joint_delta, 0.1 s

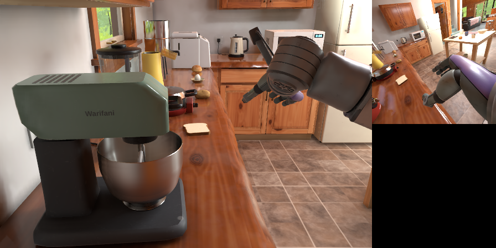R joints -71 110 59 -62 -91 130, 419 481 299, 67 42 -61, 58 -81 8, 65, tips 15 7 122, 21 87 123, 4 88 123, -12 88 120, -28 90 104. Torso joints 638. Camera -234 637 477, 93 2 -36, 2 -100 -1

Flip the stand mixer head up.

R510491490491603459484t500506500i500490500m500489500r500489500l500490503
